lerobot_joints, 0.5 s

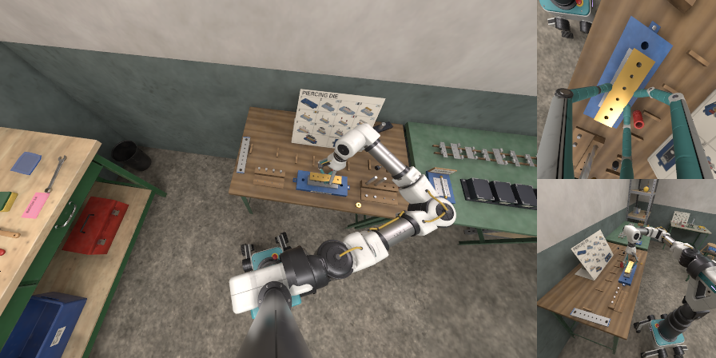R joints 86 87 -69 114 -87 99 -129, 407 -399 90, 0 0 -100, 92 -40 0, 39, tips 0 -36 200, 13 12 198, -19 12 198. Torso joints 259. Base. Camera 135 -26 938, 36 -9 -93, -26 -97 -1
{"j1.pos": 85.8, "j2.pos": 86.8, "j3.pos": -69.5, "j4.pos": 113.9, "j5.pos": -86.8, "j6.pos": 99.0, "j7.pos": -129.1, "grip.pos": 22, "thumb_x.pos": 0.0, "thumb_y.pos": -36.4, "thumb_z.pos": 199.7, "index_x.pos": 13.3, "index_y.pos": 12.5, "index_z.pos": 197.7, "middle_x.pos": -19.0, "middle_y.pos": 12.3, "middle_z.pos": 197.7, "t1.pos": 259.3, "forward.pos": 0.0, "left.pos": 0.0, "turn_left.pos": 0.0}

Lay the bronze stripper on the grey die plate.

{"j1.pos": 85.2, "j2.pos": 86.7, "j3.pos": -69.8, "j4.pos": 113.7, "j5.pos": -87.0, "j6.pos": 98.4, "j7.pos": -129.6, "grip.pos": 14, "thumb_x.pos": 0.0, "thumb_y.pos": -9.5, "thumb_z.pos": 192.8, "index_x.pos": 13.3, "index_y.pos": -6.6, "index_z.pos": 194.4, "middle_x.pos": -19.0, "middle_y.pos": -2.9, "middle_z.pos": 195.4, "t1.pos": 259.4, "forward.pos": 0.0, "left.pos": -0.1, "turn_left.pos": 0.0}
